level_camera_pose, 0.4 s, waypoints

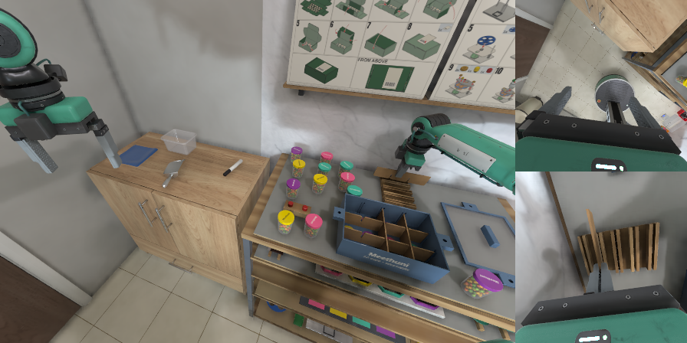R 533 495 586, 5 99 12, -35 13 -93, 2. L -342 241 317, 0 100 0, 99 0 13, 110. Base. Camera 574, 0 64 77, 100 0 0
R633624396505599512465513407002 L414560329500600500599500513110 B500500500

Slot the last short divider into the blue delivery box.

R627612389508597522453523415000 L415560329500600500599500513110
